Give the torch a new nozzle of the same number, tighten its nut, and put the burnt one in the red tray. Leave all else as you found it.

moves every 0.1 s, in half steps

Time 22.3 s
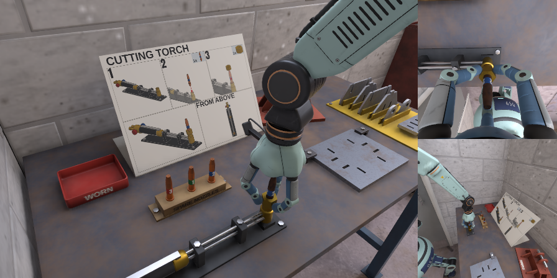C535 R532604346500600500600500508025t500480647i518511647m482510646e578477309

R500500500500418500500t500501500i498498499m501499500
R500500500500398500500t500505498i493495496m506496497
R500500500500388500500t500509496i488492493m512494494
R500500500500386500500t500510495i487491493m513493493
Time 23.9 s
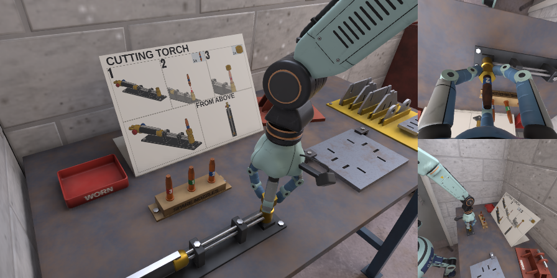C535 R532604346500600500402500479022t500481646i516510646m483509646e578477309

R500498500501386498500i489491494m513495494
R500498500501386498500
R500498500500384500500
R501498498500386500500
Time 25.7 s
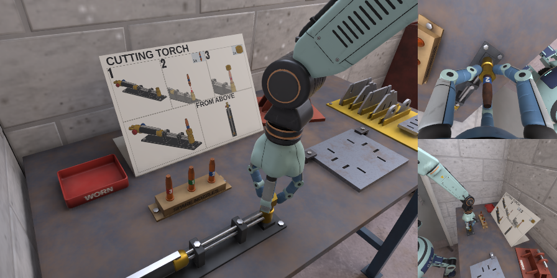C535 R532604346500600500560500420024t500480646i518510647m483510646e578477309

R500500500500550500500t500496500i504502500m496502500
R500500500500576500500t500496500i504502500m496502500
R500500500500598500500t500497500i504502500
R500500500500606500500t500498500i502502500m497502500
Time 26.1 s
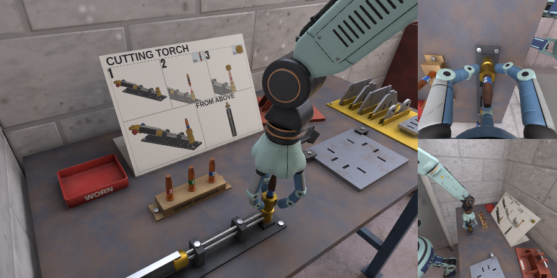C535 R532604346500600500500500400033t500475646i522512647m479512646e578477309

R500500500500610500500
R500500500500610500500t500499500i501501500
R500500500500610500500
R500500500500612500500
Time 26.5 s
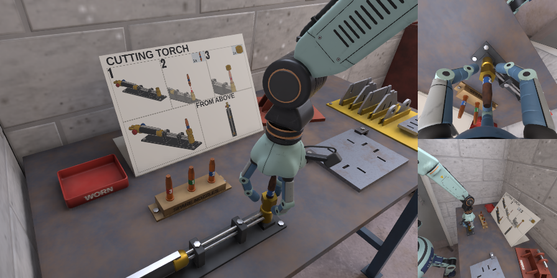C535 R532604346500600500433500426036t500474646i523513647m478513646e578477309

R500500500500612500500
R500500500500610500500
R500500500500612500500
R500500500500612500500
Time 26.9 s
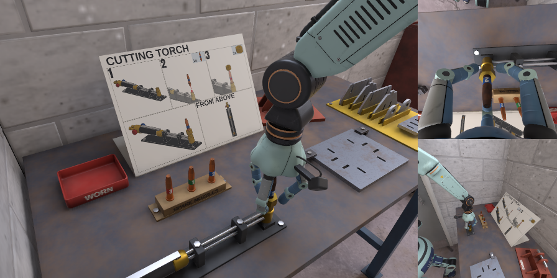C535 R532604346500600501401500512036t500474646i523513647m477513646e578477309

R500500500500614500500
R500500500499612502500
R500500500499612502500
R500500500500612500500
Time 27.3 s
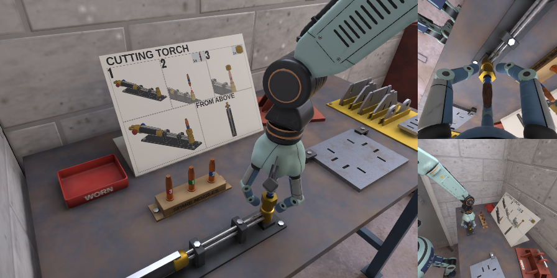C535 R532604346500600500445500583036t500474646i523513647m477513646e578477309

R500500500500610500500
R500500500500610500500
R500500500500612500500
R500500500500610500500
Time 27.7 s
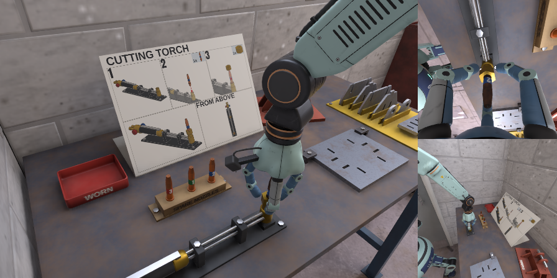C535 R532604346500600500525500597036t500474646i523513647m477513646e578477309

R500500500500612500500
R500500500500612500500
R500500500500612500500
R500500500500610500500
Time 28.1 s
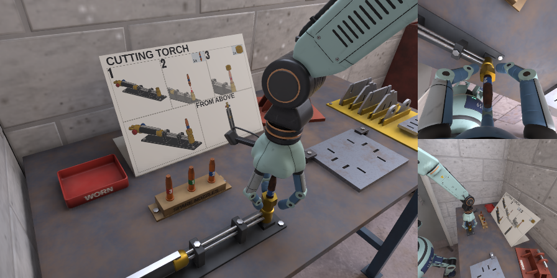C535 R532604346500600500589500545036t500474646i523513647m477513646e578477309

R500500500500610500500
R500500500500588500500
R500500500502540501500
hold
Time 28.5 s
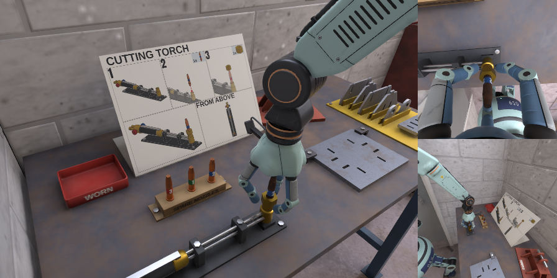C535 R532604346500600500600500496036t500474646i523513647m477513646e578477309

R501500498500500500500
hold
R500500500t500504500i495498500m508495500
R500500500500498500500
Rt500504500i495498500m504498500
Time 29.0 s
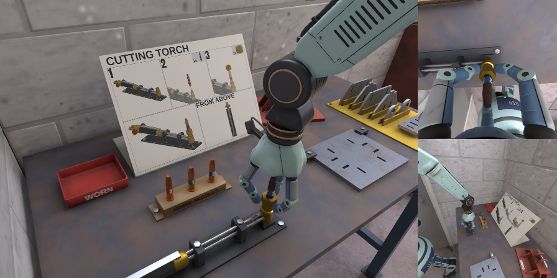C535 R532604346500600500600500497029t500477646i520512647m482510646e578477309

R500500500500498500500t500504500i495497500m503498500
R499500502500482500500t500504500i496497500m499500500
R499500502500456500500t500504500i500499499
R500500500500430500500t500502499i495497497m506497497
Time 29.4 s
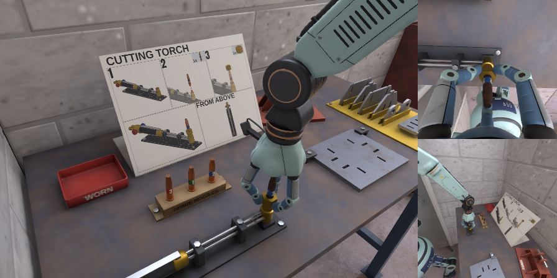C535 R532604346500600500599500513025t500480647i518511647m481510647e578477309

R501500498500406500500t500506497i490494494m513494494
R501500498500392500500t500509495i485491493m517492492
R500500500500388500500i486492493m515493493
R500498500500388500500
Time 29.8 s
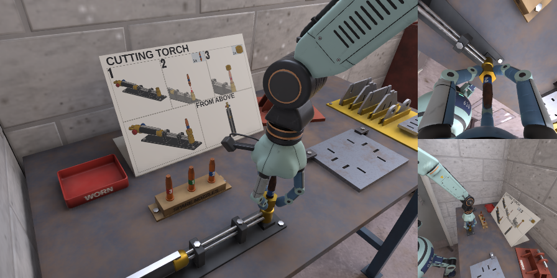C535 R532604346500600500561500579022t500481646i517510646m484509646e578477309

R500498500500390500500
R500498500500388500500
R500498500500386500500
R498498499500386500500
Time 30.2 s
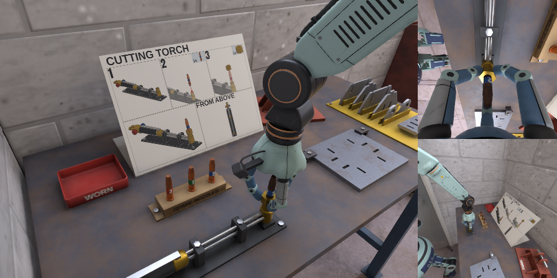C535 R533604346500600500482500598022t500481646i517510646m483509646e578477309

R498498499500386500500
R500498500500386500500
R500498500500388500500
R498498499500386500500m516494492
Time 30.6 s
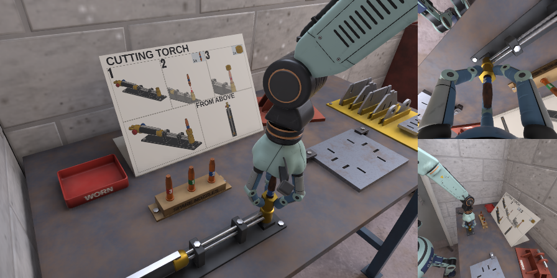C535 R532604346500600500413500549022t500481646i516510646m483508646e578477309

R498498499500388500500
R500498500500386500500
R500498500500388500500
R500498500501388498500
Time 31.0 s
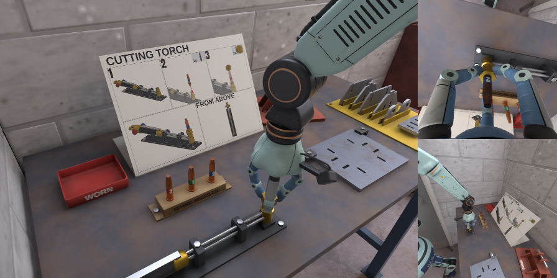C535 R532604346500600500406500467022t500481646i516510646m483509646e578477309

R500498500501388498500
R500498500500388500500
R500498500500388500500
R501498498500388500500
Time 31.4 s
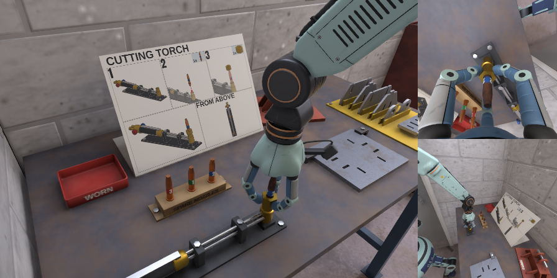C535 R532604346500600500453500412022t500481646i517510646m484509646e578477309

R500498500500386500500
R500498500500388500500i487494494m515495493
R500498500500388500500
R500498500500410500500
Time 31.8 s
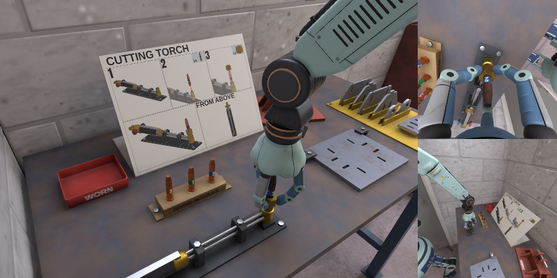C535 R532604346500600500536500407022t500481646i517510646m484509646e578477309

R500498500500458500500
Rt500507497i489495495m513495494
Rt500505498i491496496m511497495
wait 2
Ri490496496
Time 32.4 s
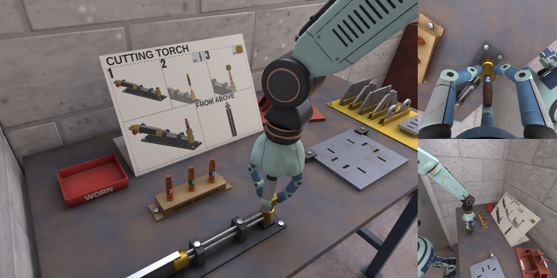C535 R532604346500600500562500421023t500481646i517510646m484509646e578477309

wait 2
R500494500500502500500t500503499i495498498m506498498
R500492500500510500500t500499500i500499500m500499500
R500492500502536501500t500498500i502501500m498501500
R501494498502562501500t500496500i503502500m496502500
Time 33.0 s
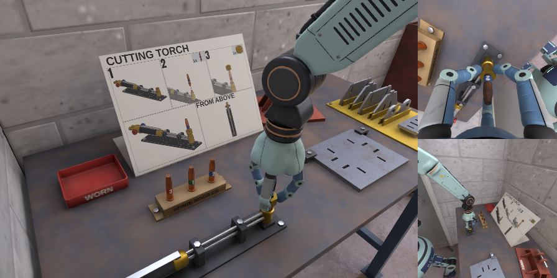C535 R532603346500600500551500414026t500479646i519510647m482510647e579477308

R501498498500588500500t500496500i503503499
R500502500498606499500i503502500m496502500
R499502502500612500500t500498500
R500500500500614500500t500498500i502501500m498501500
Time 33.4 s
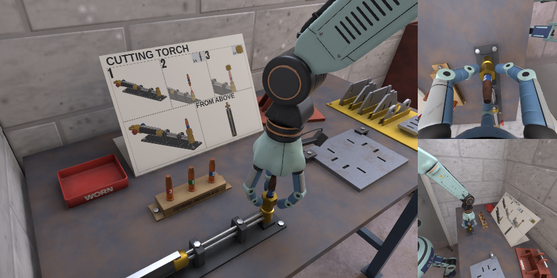C535 R532602346500600500479500402034t500475646i522513647m478512647e579477308

R501500498500612500500
R500500500500612500500
R500500500500614500500
R500500500500612500500
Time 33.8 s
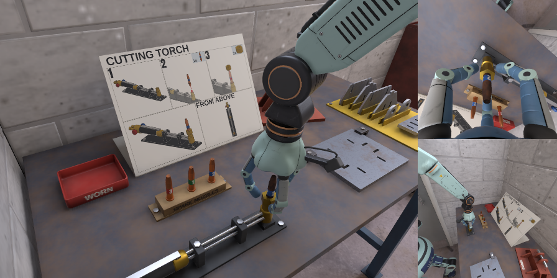C535 R532602346500600500418500443036t500474646i523513647m478513647e579477308

R500500500499612502500
R500500500499612502500
R500500500500614500500
R500500500500614500500
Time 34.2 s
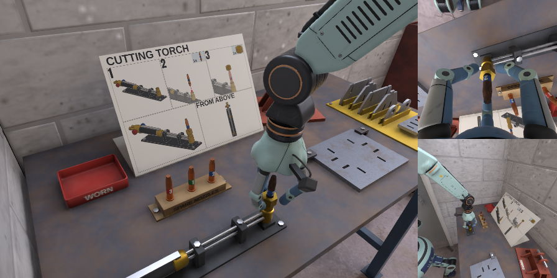C535 R532602346500600500406500535036t500474646i523513647m478513647e579477308

R500500500500614500500
R500500500500614500500
R500500500500612500500
R500500500500614500500
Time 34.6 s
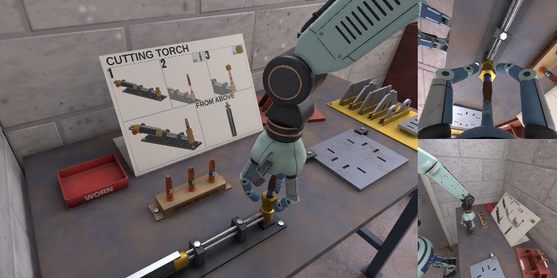C535 R532602346500600500456500590036t500474646i523513647m478513647e579477308

R500500500500612500500
R500500500500612500500
R500500500500614500500
R500500500500614500500
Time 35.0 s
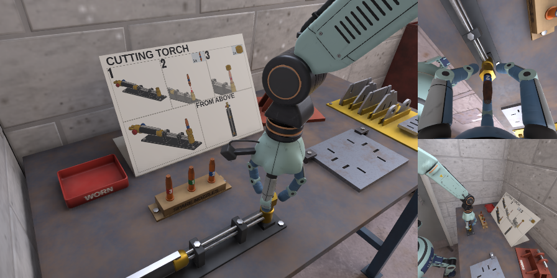C535 R532602346500600500548500588036t500474646i523513647m478513647e579477308

R500500500500616500500
R500500500502614501500
R500500500502612501500
R500500500500604500500
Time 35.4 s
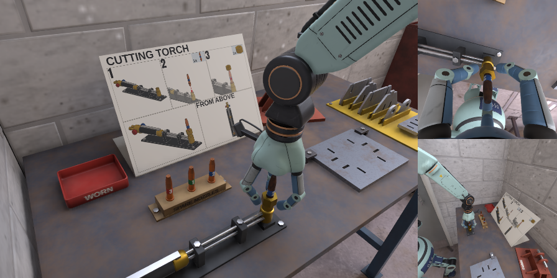C535 R532602346500600500598500519036t500474646i523513647m478513647e579477308

R500500500500564500500
R500500500500524500500
hold
hold
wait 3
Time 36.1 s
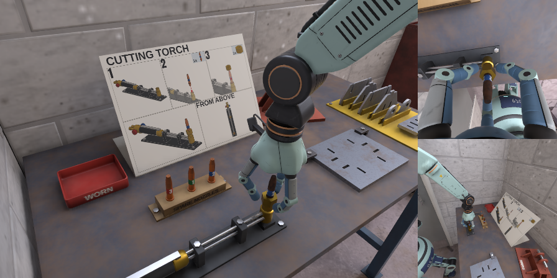C535 R532602346500600500600500490036t500474646i523513647m478513647e579477308

R500502500
hold
hold
hold
R500500500500498500500t500509501i496498500m505497500
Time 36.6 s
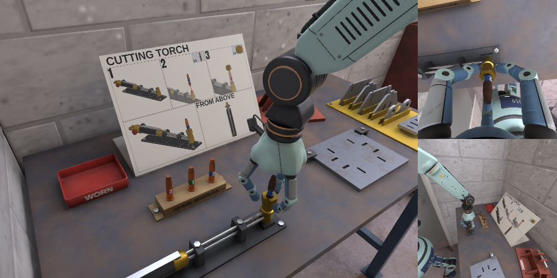C535 R532603346500600500600500490036t500474646i523513647m478513647e579477308

hold
R500500500500498500500t500504500i496497500m505497500
R500500500500492500500t500501500i496497500m505497500
R500500500500470500500t500500499i496497500m501500500
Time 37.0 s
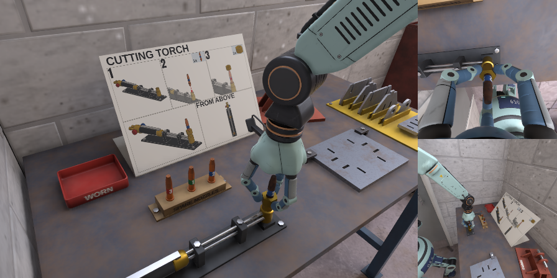C535 R532603346500600500600500497025t500479647i519511647m482510647e579477308

R500500500500444500500t500502499i499499499m502499499
R500500500500420500500t500507497i494497497m508497496
R500500500500402500500t500510496i490494494m513493493
R500500500500394500500t500512495i487492493m515492492
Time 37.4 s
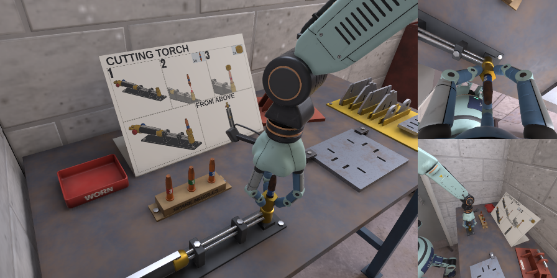C535 R532603346500600500582500558023t500481646i517511646m483509646e579477308

R500498500500392500500
R500498500500392500500
R500498500500390500500
R500498500500392500500
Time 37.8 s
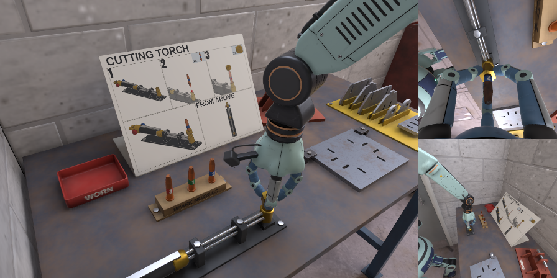C535 R532603346500600500513500599022t500482646i517511646m483509646e579477308

R499498502500392500500
R499498502500392500500
R500498500500392500500
R500498500500392500500
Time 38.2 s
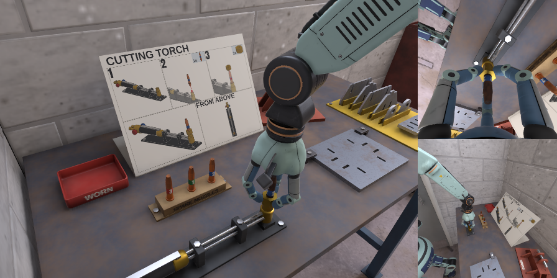C535 R533603346500600500436500577022t500482646i517510646m483509646e579477308

R499500502500390500500i489492494
R499500502500390500500
R498498499500390500500
R498498499500392500500
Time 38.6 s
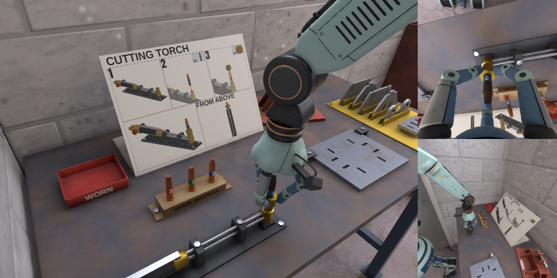C535 R533602346500600500400500504022t500481646i517510646m483509646e579477308

R498500499500392500500
R498498499500392500500
R498498499500390500500
R498500499500392500500
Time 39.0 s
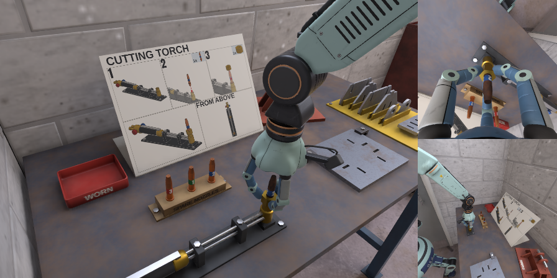C535 R532602346500600500422500437022t500481646i517510646m483509646e579477308

R498500499500392500500
R500498497500392500500
R500498497500392500500
R501500498500390500500
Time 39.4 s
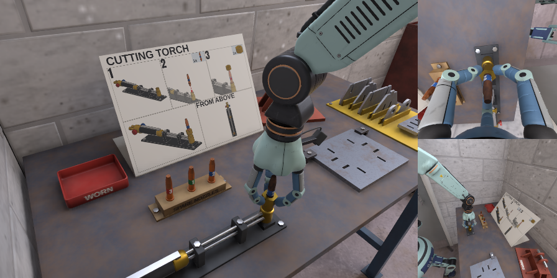C535 R532602346500600500492500400022t500481646i517510646m483509646e579477308

R501498498500396500500
R501496498500424500500
R500492500500454500500
R500494500500480500500
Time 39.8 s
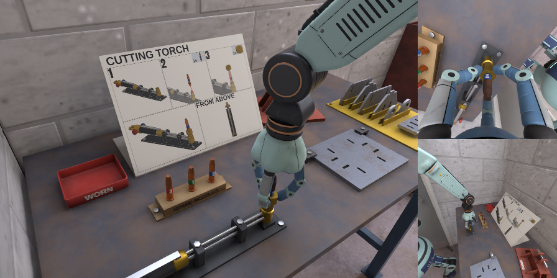C535 R532602346500600500549500413022t500481646i517509646m484509646e579476308

Rt500509496i491494495m512494494
R500500500500500500500t500507497i493495497m510495496
Rm509495496
R500498500i492495496m509494496
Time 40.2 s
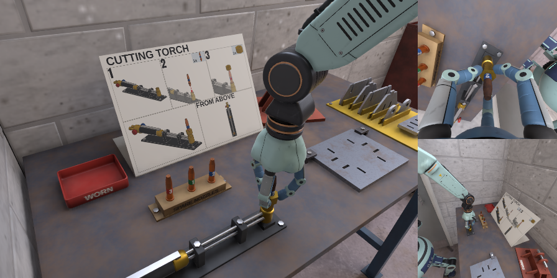C535 R532601346500600500551500414023t500481646i518509646m484510646e579476307

R500484500i491495496
R500466500
R500452500
R500444500
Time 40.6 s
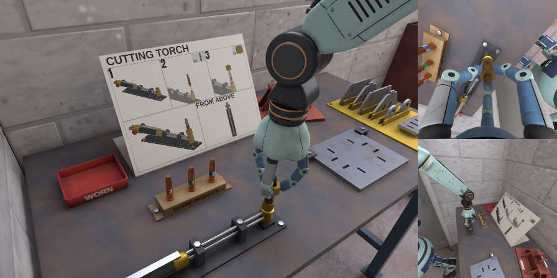C535 R532593346500600500551500414023t500481646i518510646m484510646e583475304

R497442500
R502442501
R520450513
R543464529
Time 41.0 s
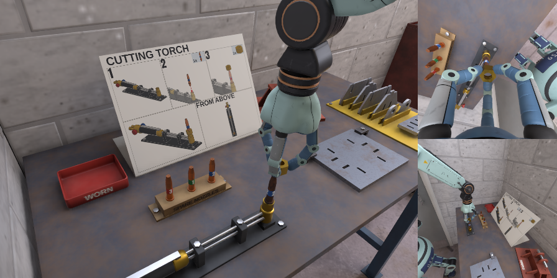C535 R535582348500600500551500414023t500481646i518510646m484510646e589472299

R563482543
R574500548t500508497i490495496m509493496
R561526538502500497500t500509496i488495495m510492495
R531528519t500510495i487494494m512491493
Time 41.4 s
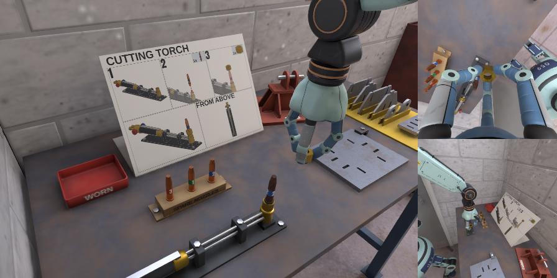C535 R548582356500600500551500414023t500481646i518510646m484509647e592471298

Rt500511495m513491493
R500502500t500509496i490494495m511492494
Rt500507497i492495496m509494495
hold
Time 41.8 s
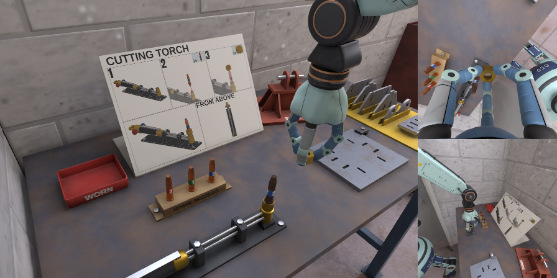C535 R549584357501600501551500414022t500481646i517510646m483509647e591472299

Rt500505498i494496497m507495497
R500500500500502500500t500502499i498499499m503498499
R500498500t500499500i501501500m499500500
Rt500497500i503502500m497501500
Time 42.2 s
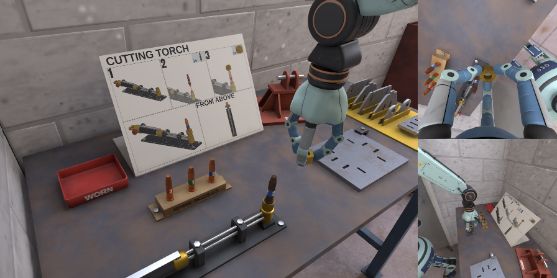C535 R549584357501600501550500414025t500480647i519511646m482510647e591472299

Rt500495500i504503500m496502500
Rt500494500i504503500m495503500
Rt500496500i502501500
Rm498502500
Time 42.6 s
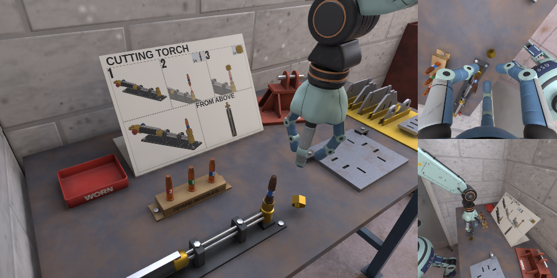C535 R549584357501600501550500414036t500474647i522513646m477512647e591472299

hold
R500498500
R500500500
R500530500
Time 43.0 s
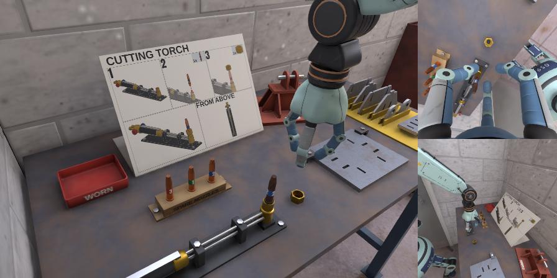C535 R549584357501600501550500414036t500474646i522513646m477513647e591472299

R500568500
R500584500499500502500
R500582500
R501586498
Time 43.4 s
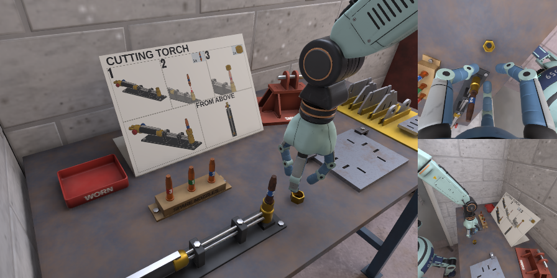C535 R549603357501600500550500414036t500474646i522513646m477513647e585475308

R501576498
R501532498
R500478500500498500500
R498436499
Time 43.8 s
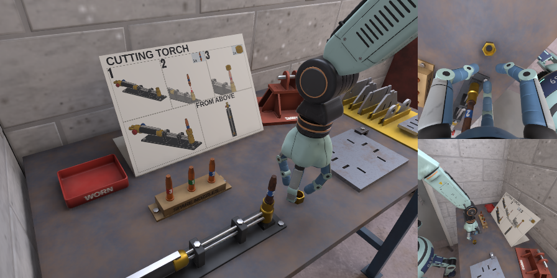C535 R549606357501600500551500414036t500474646i522513646m477513647e582478313

R497410498501498498500
R494398498501498498500
R488402493500498500500
R468426480499496502500
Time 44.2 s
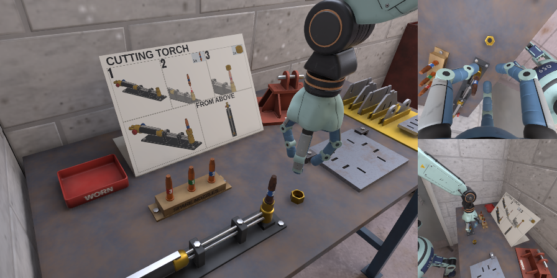C535 R547585355500600501552501415036t500474646i522513646m477513647e590472300

R442452464497494500500
R430486457497494500500
R433518459497496500500
R459546475499496502500
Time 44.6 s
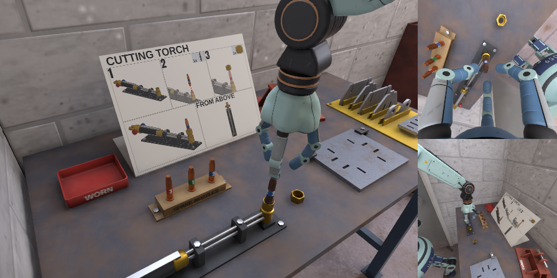C535 R533584347501600500556500417036t500474646i522513646m477513647e588472299

R483564489499496502500
R498556499
R501538498
R501518498
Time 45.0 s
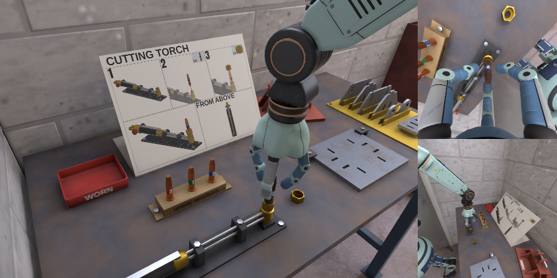C535 R532594346500600500557500418036t500474646i522513646m477513647e583474304

hold
hold
hold
Rt500512500i491495500m511494499
hold
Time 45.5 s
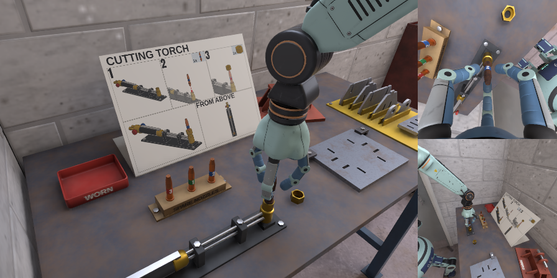C535 R532594346500600500557500418027t500479647i519511647m481511647e583475304

R502500501t500512500i490494500m511494500
Rt500505500i496498500m504497500
Rt500504500i496498500m504498500
Rt500502499i497499499m503498498
Rt500506497i493496496m508495496
